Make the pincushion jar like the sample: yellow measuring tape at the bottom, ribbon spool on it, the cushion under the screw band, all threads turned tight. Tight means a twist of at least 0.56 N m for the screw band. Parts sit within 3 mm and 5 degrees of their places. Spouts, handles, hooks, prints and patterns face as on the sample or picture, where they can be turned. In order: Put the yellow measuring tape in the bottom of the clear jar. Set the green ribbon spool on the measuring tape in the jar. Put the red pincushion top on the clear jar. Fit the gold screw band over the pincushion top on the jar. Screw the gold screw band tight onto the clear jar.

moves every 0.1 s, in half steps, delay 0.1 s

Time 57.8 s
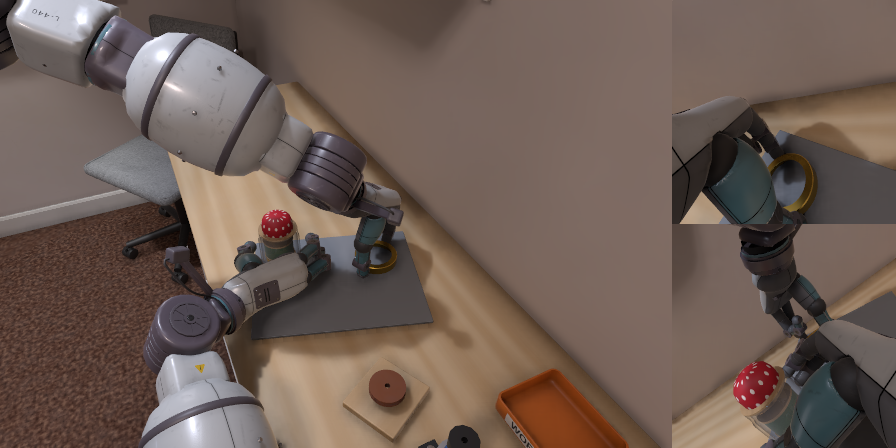C539 R474631400493532594600499508084t522506653i530610655m506610654e487639241 L517636401500600500450500413047t521487653i522395655m509446593e400528386

Rt500507500i500495500m500497500 Lt501485499i501514499m500500496
Rt500511500i500493500m500496500 Lt501476498i502524498
Rt500511500i500493500m500496500 Lt502474497i503526497m500500496
Rt500508500 Lt501472496i503527497m500500496
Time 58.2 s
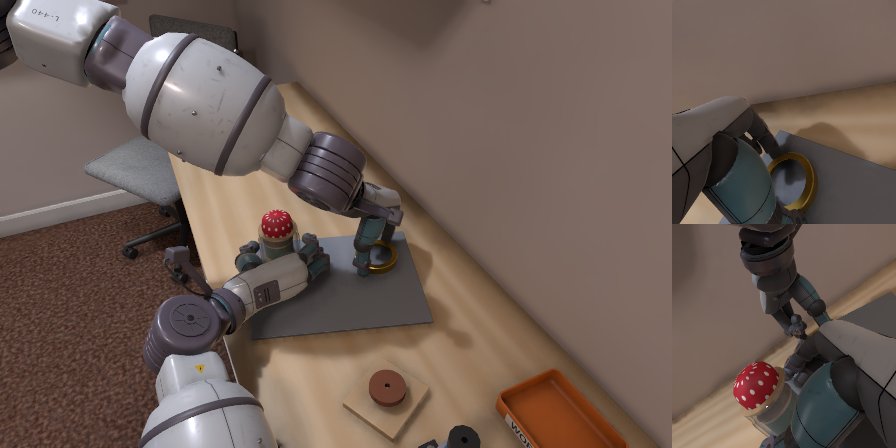C539 R474631400492532594600499508071t522513653i530603655m506606654e487639241 L517636401500600500450500413044t522486653i521397655m509446590e400528386

Rt500497500i500502500 Lm500500496
Rt500491500i500506500m500503500 Lm500500496
Rt500489500i500508500 Lt502472496m500500496
Rt500493500i500505500
